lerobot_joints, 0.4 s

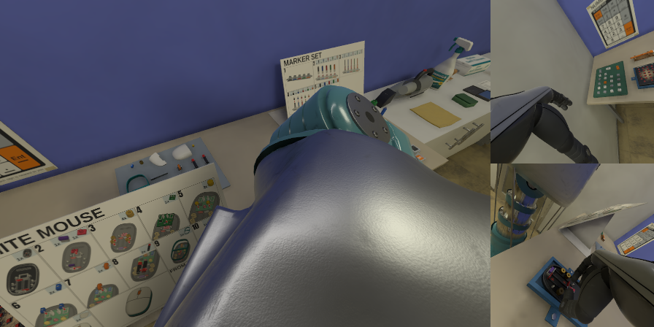R joints -55 9 60 121 93 -84 -90, 72 -418 863, 4 3 -100, 70 71 5, 8, tips 18 30 107, 18 63 108, 6 43 74. L joints 8 80 33 115 82 -92 20, 399 459 1183, 0 0 -100, -100 0 0, 96, tips 15 12 123, 21 -106 124, 4 -106 125. Torso joints 347. Base. Head -69 51. Camera 82 -71 1397, 23 -59 -78, -93 -36 0
{"right_j1.pos": -54.8, "right_j2.pos": 9.0, "right_j3.pos": 59.8, "right_j4.pos": 121.0, "right_j5.pos": 92.6, "right_j6.pos": -84.4, "right_j7.pos": -90.0, "right_grip.pos": 9, "right_thumb_x.pos": 17.6, "right_thumb_y.pos": 30.1, "right_thumb_z.pos": 106.6, "right_index_x.pos": 17.7, "right_index_y.pos": 63.4, "right_index_z.pos": 108.2, "right_middle_x.pos": 6.4, "right_middle_y.pos": 43.4, "right_middle_z.pos": 74.4, "left_j1.pos": 8.3, "left_j2.pos": 80.2, "left_j3.pos": 32.7, "left_j4.pos": 115.1, "left_j5.pos": 81.9, "left_j6.pos": -91.8, "left_j7.pos": 19.6, "left_grip.pos": 100, "left_thumb_x.pos": 15.1, "left_thumb_y.pos": 12.0, "left_thumb_z.pos": 123.1, "left_index_x.pos": 21.2, "left_index_y.pos": -105.7, "left_index_z.pos": 124.2, "left_middle_x.pos": 4.1, "left_middle_y.pos": -106.2, "left_middle_z.pos": 125.3, "t1.pos": 346.8, "forward.pos": 0.0, "left.pos": 0.0, "turn_left.pos": 0.0, "pan.pos": -68.9, "tilt.pos": 51.1}

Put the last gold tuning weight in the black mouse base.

{"right_j1.pos": -55.6, "right_j2.pos": 9.1, "right_j3.pos": 61.1, "right_j4.pos": 122.3, "right_j5.pos": 93.8, "right_j6.pos": -85.0, "right_j7.pos": -88.9, "right_grip.pos": 9, "right_thumb_x.pos": 17.4, "right_thumb_y.pos": 29.2, "right_thumb_z.pos": 106.7, "right_index_x.pos": 17.7, "right_index_y.pos": 63.3, "right_index_z.pos": 108.1, "right_middle_x.pos": 6.3, "right_middle_y.pos": 43.5, "right_middle_z.pos": 74.7, "left_j1.pos": 8.3, "left_j2.pos": 80.2, "left_j3.pos": 32.7, "left_j4.pos": 115.1, "left_j5.pos": 81.9, "left_j6.pos": -91.8, "left_j7.pos": 19.6, "left_grip.pos": 100, "left_thumb_x.pos": 15.1, "left_thumb_y.pos": 12.0, "left_thumb_z.pos": 123.1, "left_index_x.pos": 21.2, "left_index_y.pos": -105.7, "left_index_z.pos": 124.2, "left_middle_x.pos": 4.1, "left_middle_y.pos": -106.2, "left_middle_z.pos": 125.3, "t1.pos": 346.7, "forward.pos": 0.0, "left.pos": 0.1, "turn_left.pos": 0.0, "pan.pos": -68.9, "tilt.pos": 51.1}
